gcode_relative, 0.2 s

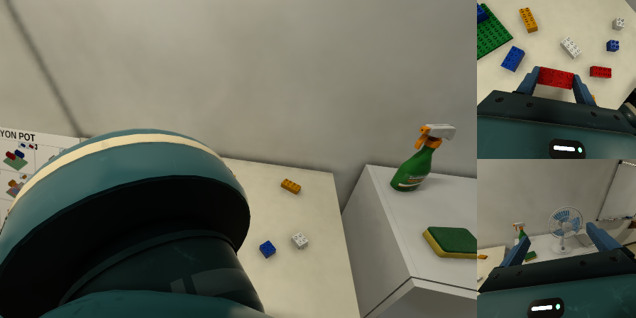R 456 -237 1253, 89 45 -7, 45 -84 30, 110. L 120 494 838, 65 -4 -76, -5 -100 1, 62. Base. Head 62 38. Camera 70 76 1287, 37 70 -61, 88 -47 0

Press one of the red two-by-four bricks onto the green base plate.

T2 G91 G1 X7.9 Y15.3 Z14.6 A-0.1 B0.2 C7.8 S52.2
